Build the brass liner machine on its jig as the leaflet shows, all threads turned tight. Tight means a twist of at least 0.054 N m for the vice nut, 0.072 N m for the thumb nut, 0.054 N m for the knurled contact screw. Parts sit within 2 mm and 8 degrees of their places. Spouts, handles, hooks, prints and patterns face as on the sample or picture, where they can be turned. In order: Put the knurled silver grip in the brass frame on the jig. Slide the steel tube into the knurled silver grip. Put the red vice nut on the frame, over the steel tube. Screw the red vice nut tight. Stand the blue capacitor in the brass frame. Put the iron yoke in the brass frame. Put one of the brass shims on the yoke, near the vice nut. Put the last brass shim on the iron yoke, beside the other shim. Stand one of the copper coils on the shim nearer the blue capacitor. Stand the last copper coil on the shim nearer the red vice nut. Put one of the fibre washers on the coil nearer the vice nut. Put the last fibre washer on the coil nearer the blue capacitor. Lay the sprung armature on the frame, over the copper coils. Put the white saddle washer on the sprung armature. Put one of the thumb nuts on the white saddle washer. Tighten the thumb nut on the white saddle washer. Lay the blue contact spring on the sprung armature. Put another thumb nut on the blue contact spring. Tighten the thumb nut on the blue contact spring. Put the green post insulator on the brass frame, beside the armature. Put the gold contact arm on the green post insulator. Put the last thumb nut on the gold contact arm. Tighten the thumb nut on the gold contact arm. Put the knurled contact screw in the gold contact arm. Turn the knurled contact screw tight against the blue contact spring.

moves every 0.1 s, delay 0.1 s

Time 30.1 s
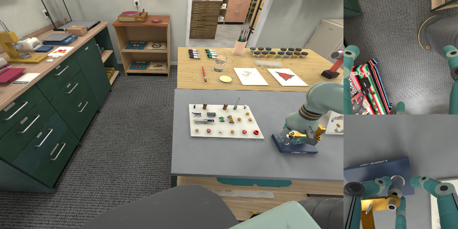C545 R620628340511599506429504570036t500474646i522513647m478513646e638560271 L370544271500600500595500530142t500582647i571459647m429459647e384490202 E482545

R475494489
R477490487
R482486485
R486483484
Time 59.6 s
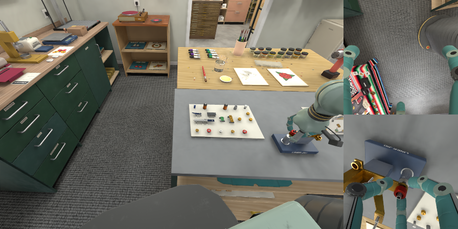C545 R625620339522596520406515531033t500477646i520511646m478514647e639566262 L370544271500600500595500530142t500582647i571459647m429459647e384490202 E482545

R486498510m502496499
R490498501m502501500
R493498494
R494498491t500503499m501502500
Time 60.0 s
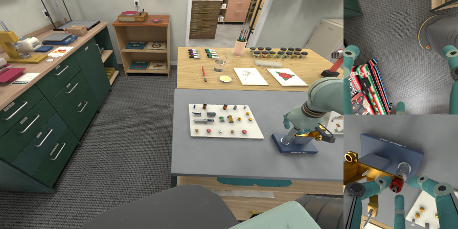C545 R622619341522595520406515531033t500473647i520511646m480510646e639564266 L370544271500600500595500530142t500582647i571459647m429459647e384490202 E482545

R492498491t500504499
R490499492t500505499m500501500
R489499495t500506498
R490499497
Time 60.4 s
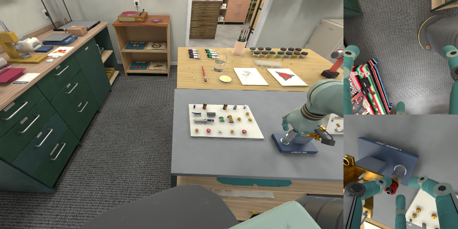C545 R619620339522595520406515532032t500475647i520511646m480512646e639564266 L370544271500600500595500530142t500582647i571459647m429459647e384490202 E482545

R502498490e501507490
R514499482t500504499
R517499484t500502500
R510499494t500498501
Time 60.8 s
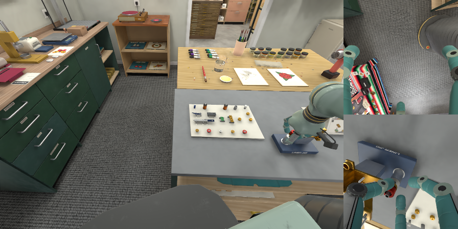C545 R622620335522596520406515532029t500480646i520511646m480512646e640567260 L370544271500600500595500530142t500582647i571459647m429459647e384490202 E482545

R504498505
R503499509
R505499509500501500500m499497500
R508499506t500499500
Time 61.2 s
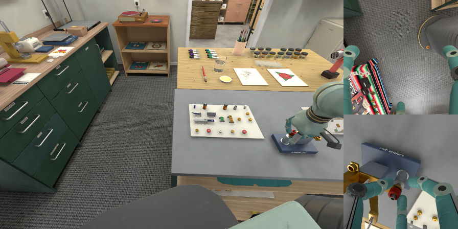C545 R623620338522596520406515531030t500477647i520511646m481514646e640566262 L370544271500600500595500530142t500582647i571459647m429459647e384490202 E482545

R509499504m498496500
R509499503m498496500
R499499507m499495500
R490498512m500495499
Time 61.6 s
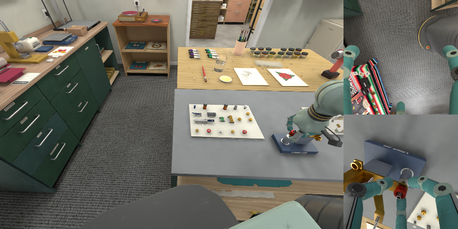C545 R625620339522596520406515532032t500477647i520511646m478513647e639565263 L370544271500600500595500530142t500582647i571459647m429459647e384490202 E482545

R487498509m501496499
R490498502m502500500
R493498494m502502500
R493498491
